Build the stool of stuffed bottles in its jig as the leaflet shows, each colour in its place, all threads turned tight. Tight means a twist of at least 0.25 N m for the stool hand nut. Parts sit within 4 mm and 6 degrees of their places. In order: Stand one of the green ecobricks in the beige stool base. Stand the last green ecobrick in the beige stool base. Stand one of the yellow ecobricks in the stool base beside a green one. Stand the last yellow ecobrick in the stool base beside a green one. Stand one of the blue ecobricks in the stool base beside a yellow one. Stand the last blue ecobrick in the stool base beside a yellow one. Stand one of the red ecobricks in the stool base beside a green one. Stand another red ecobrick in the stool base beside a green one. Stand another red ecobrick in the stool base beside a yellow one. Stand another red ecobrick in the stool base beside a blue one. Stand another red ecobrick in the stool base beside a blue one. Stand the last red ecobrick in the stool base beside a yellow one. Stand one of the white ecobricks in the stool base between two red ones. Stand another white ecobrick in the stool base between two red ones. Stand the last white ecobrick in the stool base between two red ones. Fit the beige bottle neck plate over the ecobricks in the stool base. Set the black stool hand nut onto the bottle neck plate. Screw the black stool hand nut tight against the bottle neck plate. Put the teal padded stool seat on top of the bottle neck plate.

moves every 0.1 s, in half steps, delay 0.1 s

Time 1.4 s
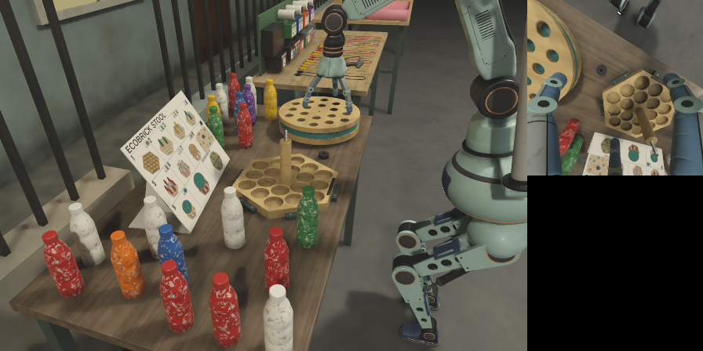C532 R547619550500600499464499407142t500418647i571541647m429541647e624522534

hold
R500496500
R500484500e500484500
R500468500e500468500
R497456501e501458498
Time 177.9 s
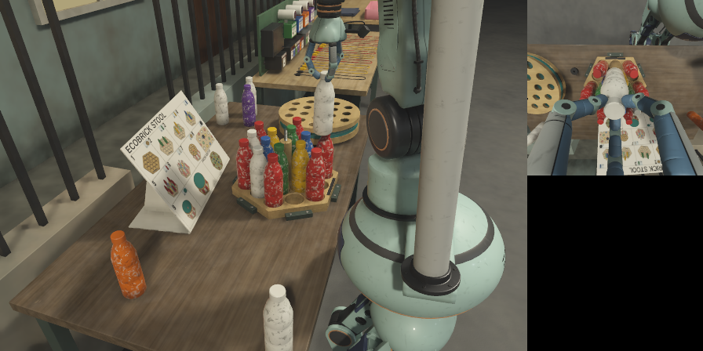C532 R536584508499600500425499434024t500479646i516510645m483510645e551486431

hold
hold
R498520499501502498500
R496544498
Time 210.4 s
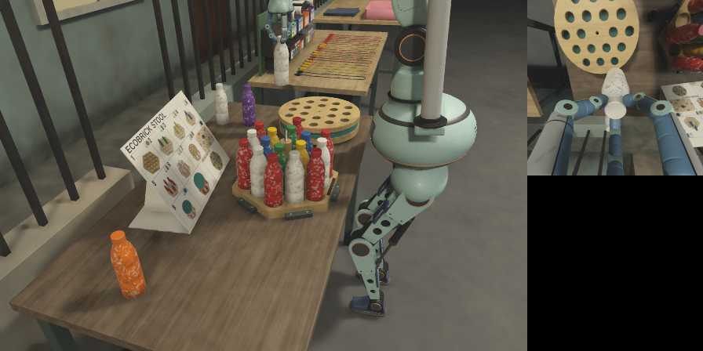C532 R511583613500600501424501434023t500480646i518511646m483510646e583491576

R525500395
R525500395
R525498395
R524498397
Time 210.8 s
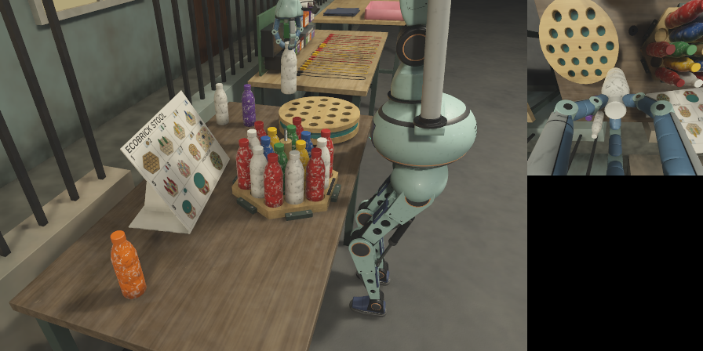C532 R517583590500600501425501434023t500480646i518511646m483510646e594487568

R522498396
R523498394
R525500395496500500500
R525500395
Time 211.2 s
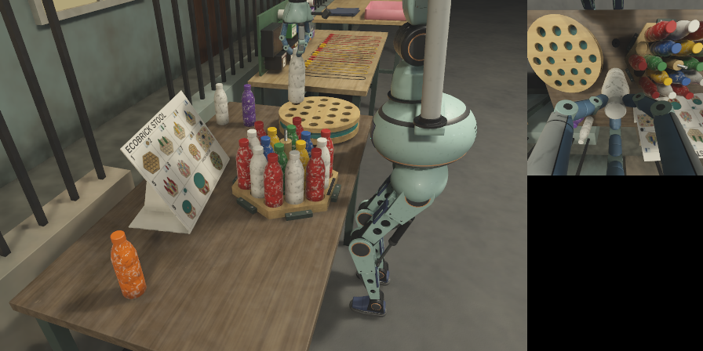C532 R523583567500600502424501434023t500480646i518511646m483510646e601486566

R525498395
R523498403
R518500416
R513500439
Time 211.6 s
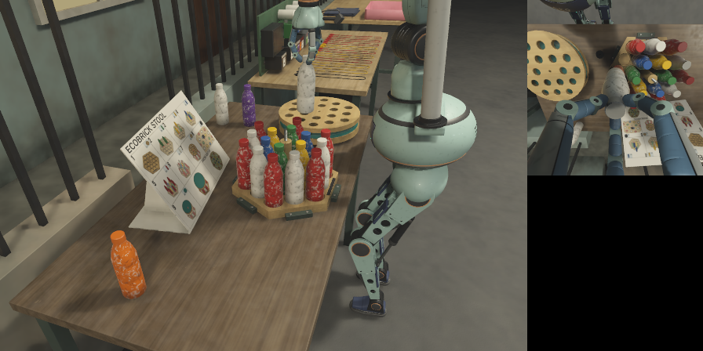C532 R529583546500600501424500434023t500480646i518511646m483510646e605485566

R508500456
R502498479
R499498493
Ri479485487m520488489
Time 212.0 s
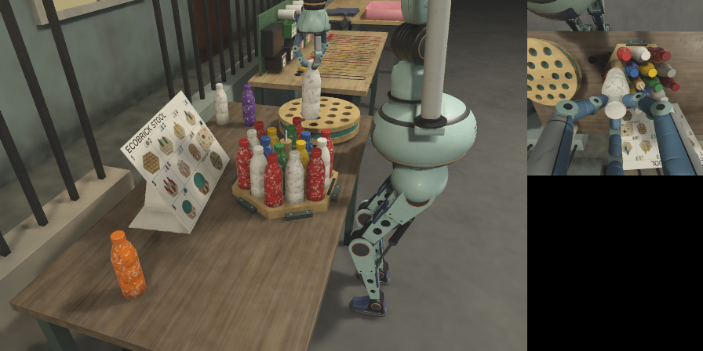C532 R531583536500600500424500434023t500480646i518511646m483510646e604485566

R500500500
hold
hold
R502520501
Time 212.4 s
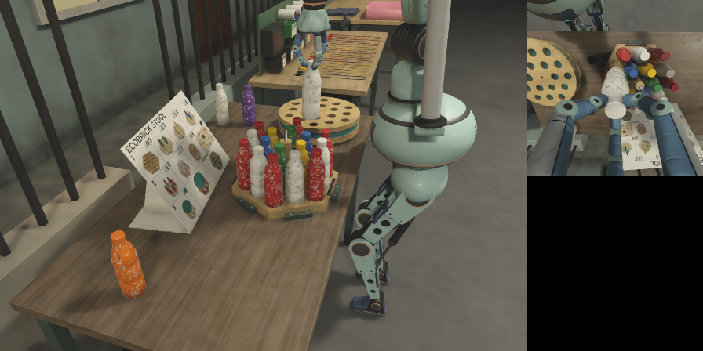C532 R531583536500600500424500434023t500480646i518510646m483510646e604485566

R503544499
R503566499
R503580499
R503590499
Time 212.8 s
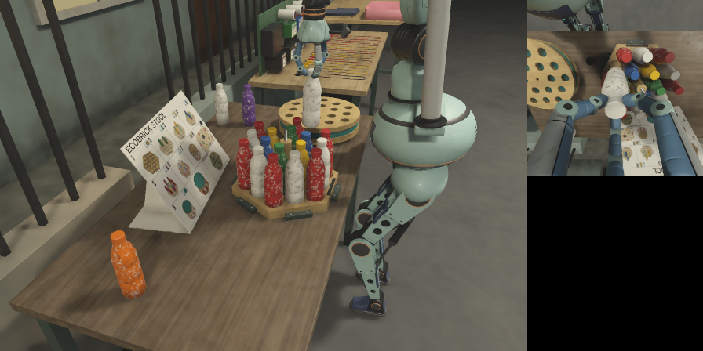C532 R531592536500600500424500435023t500480646i518510646m484510646e600486564

R502594501
R502596501
R500592500
R500578500
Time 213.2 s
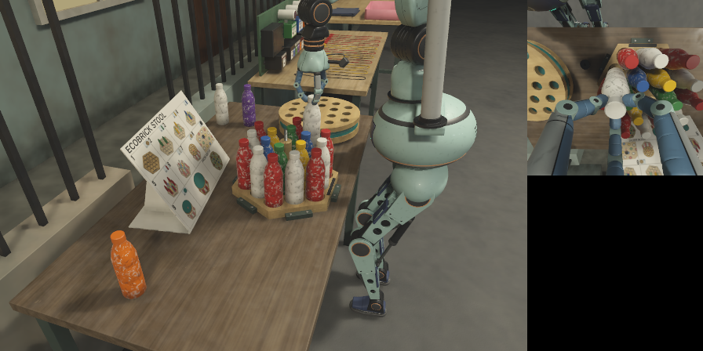C532 R531613536501600500424500435023t500480646i518510646m484510646e587489560

R502566501
R503550499
R503538499
R500532500
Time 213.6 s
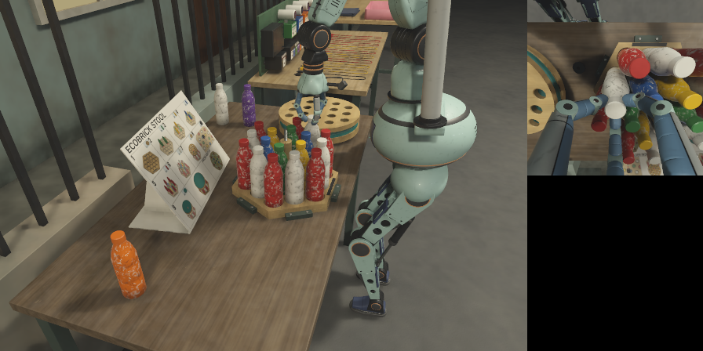C532 R531628536501600500424500435023t500480646i518510646m484510646e574493555

R500526500
R500514500
hold
hold
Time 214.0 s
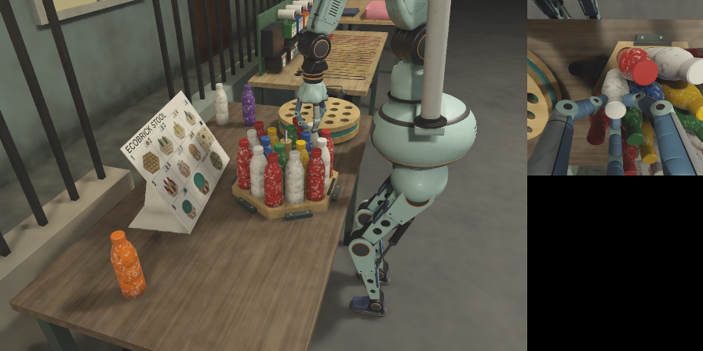C532 R531634536500600500424500435023t500480646i518510646m484510646e570496554

Rt500513494i483489491m515491492
Rt500505498i494496497m505497497
Rt500499500i501500500m499500500
Rt500497500i503502500m497502500
Rt500495500i504502500m496502500
Rt500494500i505503500m494503500
Rt500496500i503502500
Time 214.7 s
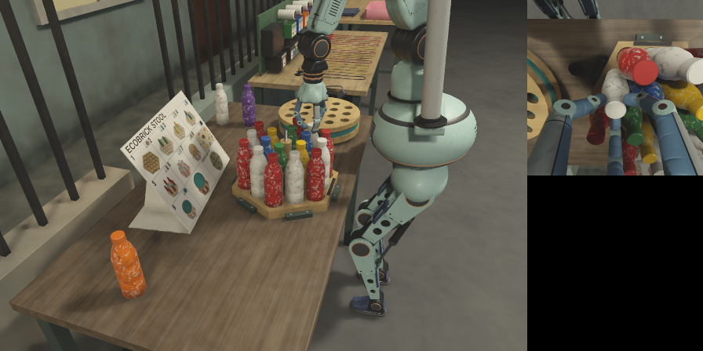C532 R531634536500600500424500435030t500477647i520512647m481511646e570496554

Rm497502500
hold
hold
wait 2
R499476502t500494500i505503500m495503500
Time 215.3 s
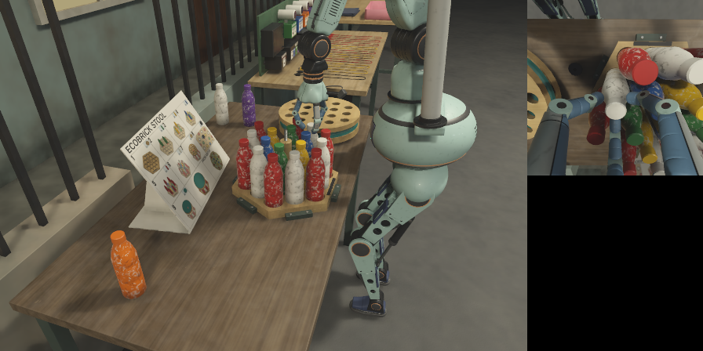C532 R531634536500600500424500435038t500473647i523514647m476514647e570496554

R496452507
R484446521
R475456534500498500500m498501500
R467474544502488501500
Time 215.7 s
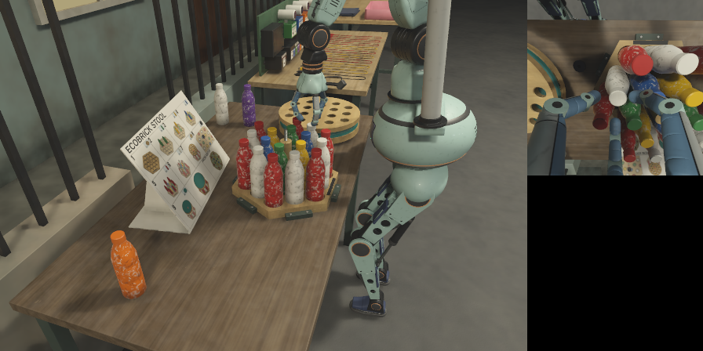C532 R530626538500600500424500435048t500468647i528516647m472516647e576493557

R462490550505480503500
R452498563505478503500
R442500578505476503500
R438502585505476503500
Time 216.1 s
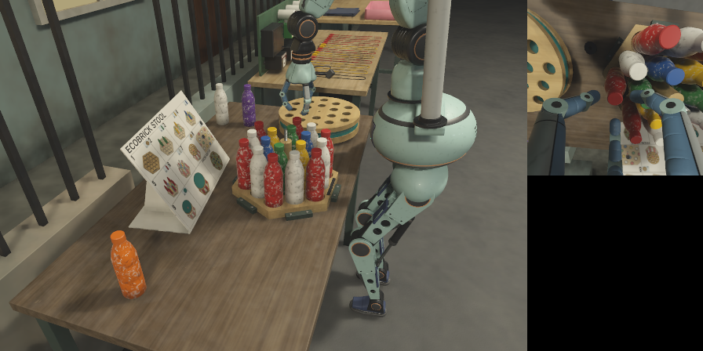C532 R521622549499600502433500426050t500467647i528517647m471517647e575493561

R435502586507478504500
R438502585507478504500
R438500585505478503500
R435500586504476505500
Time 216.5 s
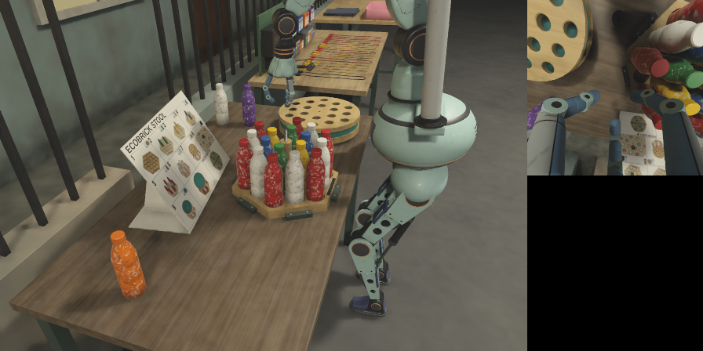C532 R508622567496600504447502415050t500467647i528517647m471517647e568496566

R436502584506476506500
R438502585507478504500
R438502585505478503500
R435502586504478505500
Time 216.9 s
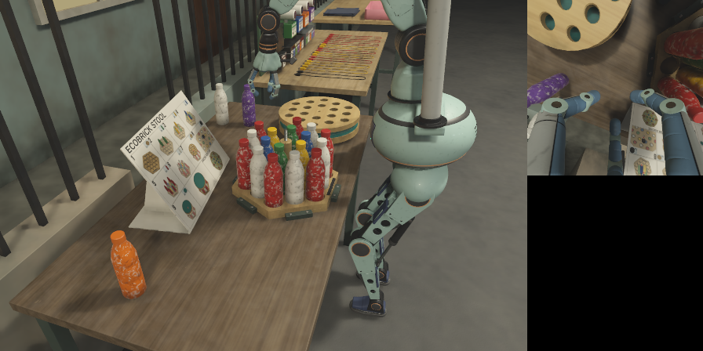C532 R494622586493600507463503407050t500467647i528517647m471517647e561501573

R436502584506478506500
R438502585507478504500
R438502585507478504500
R436502584504476505500
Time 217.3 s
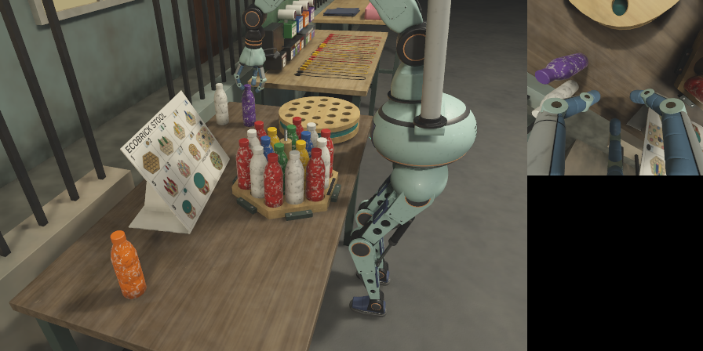C532 R479622605489599508479506402050t500467647i528517647m471517647e553509581

R436502584504476505500
R438502585507478504500
R439500583507478504500
R441500580504480505500
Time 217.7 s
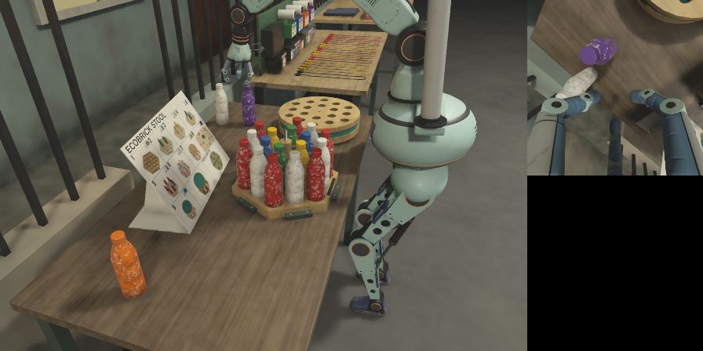C532 R465623624485599509497509400050t500467647i528517647m471517647e545520590

R446502575504480505500
R454504564505482503500
R462508550504486502500
R471512537503490504500
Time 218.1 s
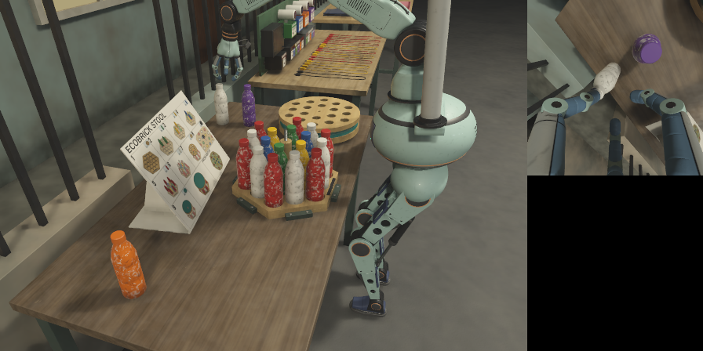C532 R453623640482598510512512401050t500467647i528517647m471517647e538535598

R481514526503492504500
R491510513
hold
hold
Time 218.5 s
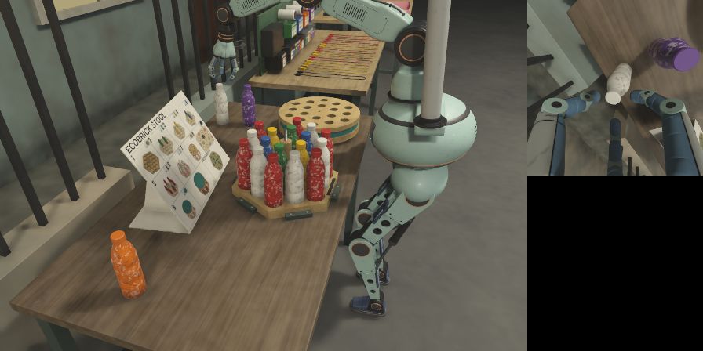C532 R449625646480598510518513403050t500467647i528517647m471517647e536543602

hold
hold
R492514498
R485530499t500505500i496497500m504498500
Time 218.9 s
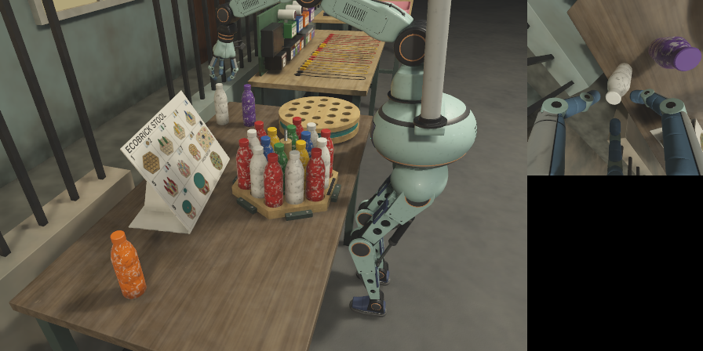C532 R449625646480597510518514403050t500467647i528517647m471517647e536543602

R483538498
R487538500t500505500i495497500m504497500
R490532501t500505500i495497500m504497500
R495524502t500505500i495497500m504497500
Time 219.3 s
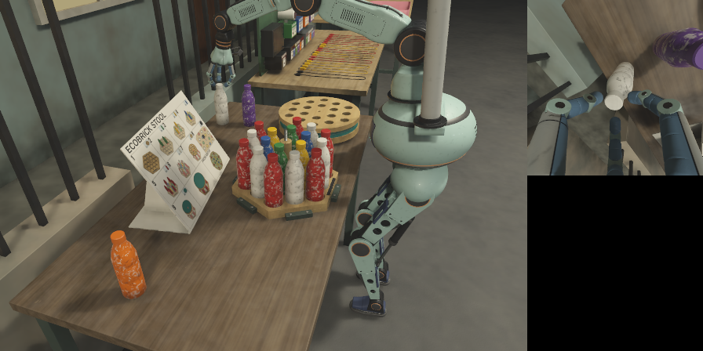C532 R445633646480598510518513403041t500472647i525514647m475515647e533550602

R497514501m504498500
Rt500503499i496498498m504498499
Rt500508497i489494495m511494496
Rt500502500i495498500m504498500
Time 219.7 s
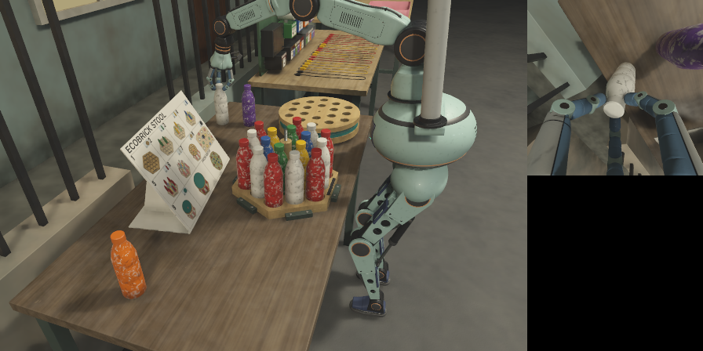C532 R445636646480597510518514403031t500476647i520511647m479512646e532553603

Rt500499501i502501501m499501501
Rt500505498i495497497m506497497
R500500500500502500500t500513494i486492492m515492492
Rt500517492i480488488m520488488
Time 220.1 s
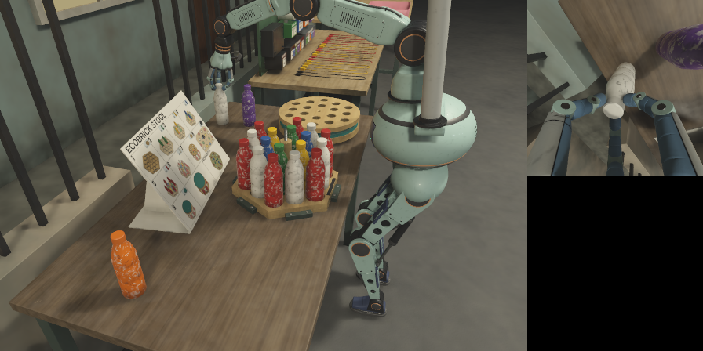C532 R445636646480597510518514403028t500477647i518511646m481511646e532553603

hold
hold
R503474499m518489490
R507448495i482490490
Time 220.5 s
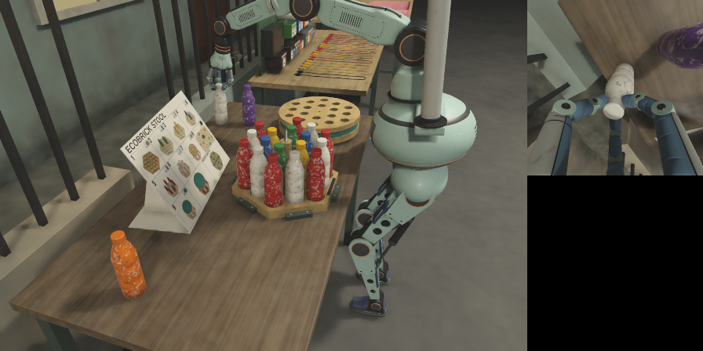C532 R445636646480597510517514402024t500479646i517510645m483510645e532553602

R516422484
R523410469
R533412452
R540426438
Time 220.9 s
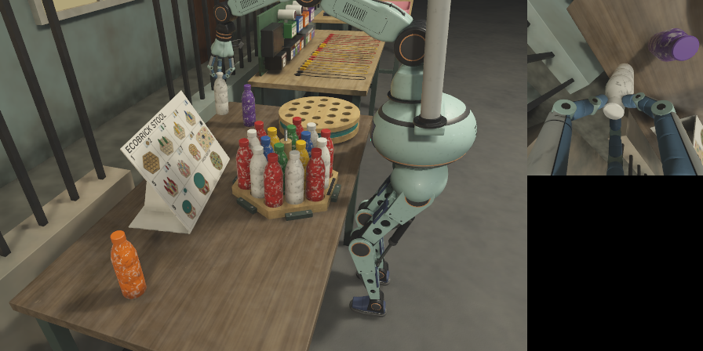C532 R448621642480597510517514402024t500479645i517510645m483510645e536539599

R546442427
R549456417
R550466411
R551470409
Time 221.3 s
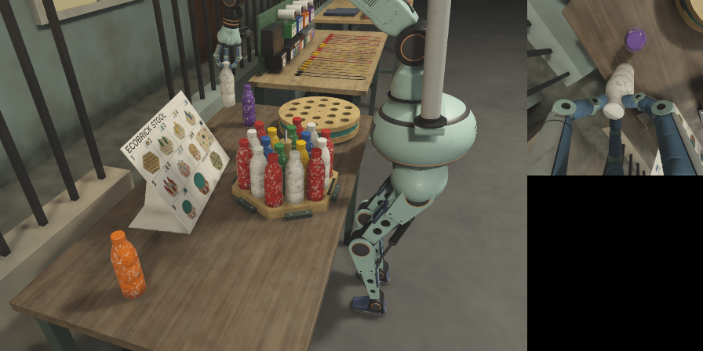C532 R458608627479597510517514402024t500479645i517510645m483510645e546519589

R551472409
R550472411
R550472411
R551472409500498500500m517488490
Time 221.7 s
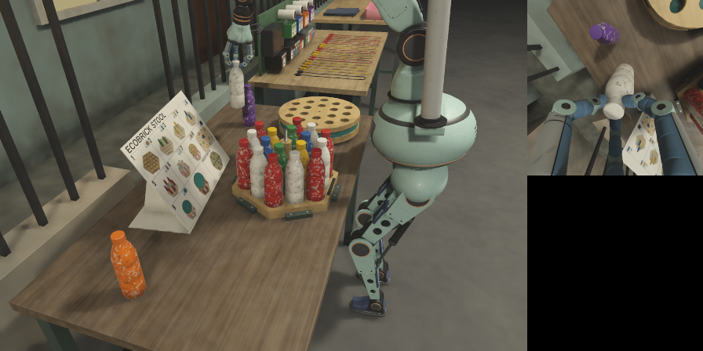C532 R469602607480597511517514402024t500479645i517510645m483510645e557505579

R551472409
R551472409
R550472411
R551472409
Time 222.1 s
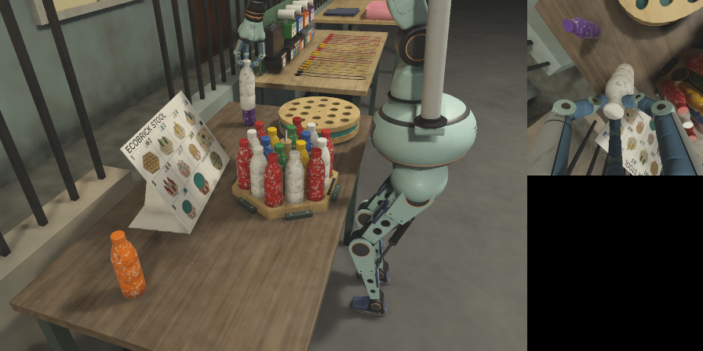C532 R481596587479597511517515403024t500479646i517510645m482510645e570496570

R549472409
R549472409
R551472409
R550472411
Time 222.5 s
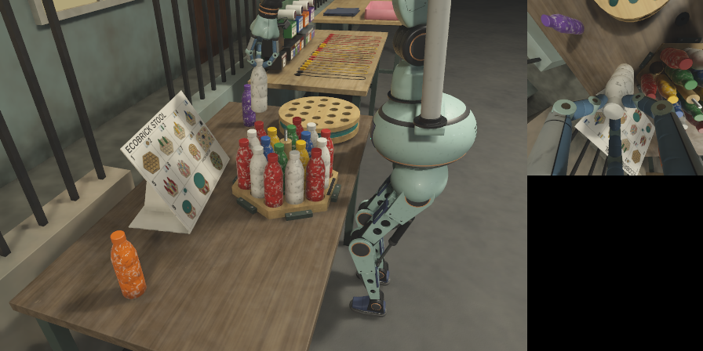C532 R492590567479597511517515403024t500479646i516510645m482510645e582490565

R546474418
R541478429
R529484447
R517488464
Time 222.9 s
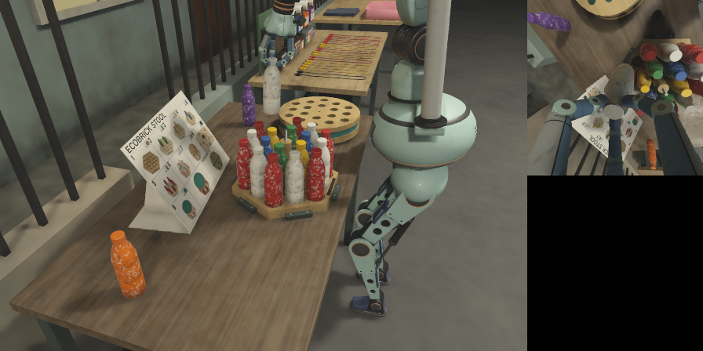C532 R503585550479597511517515403024t500479646i516510645m482510645e592487563

R508494481
hold
hold
hold
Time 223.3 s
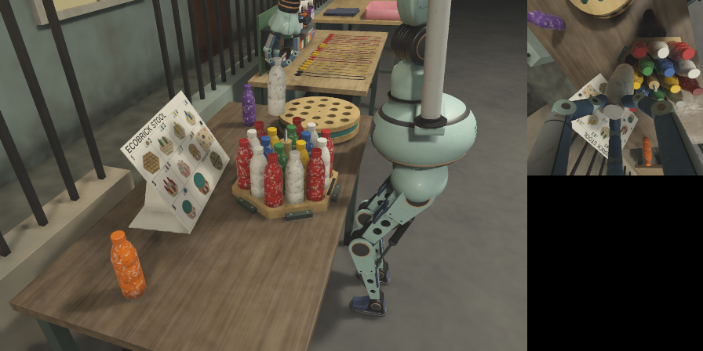C532 R506583545480597511517514403024t500479646i516510645m482510645e593487563

hold
R501520498498500499500
R502544496i483489490
R503566495498500499500
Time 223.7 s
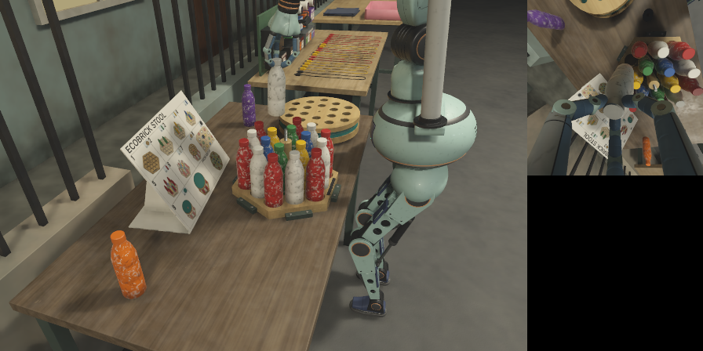C532 R506585545480597510518514403024t500479646i516510645m482510645e592487562

R503582495498500499500
R502590496498500499500
R501594498
R500596500
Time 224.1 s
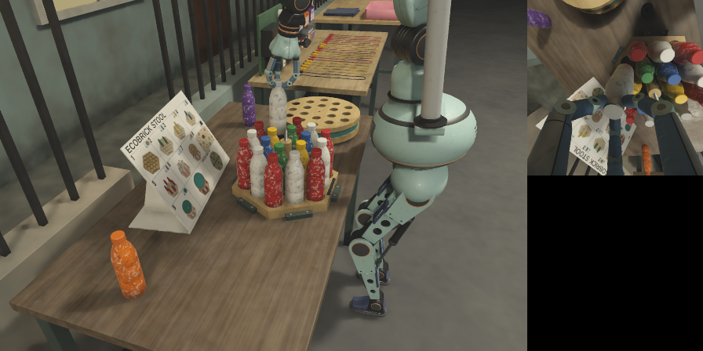C532 R506602544481598509518513402024t500479646i517510645m482510645e583490560

R502592501
R503582499
R501568498
R500552500
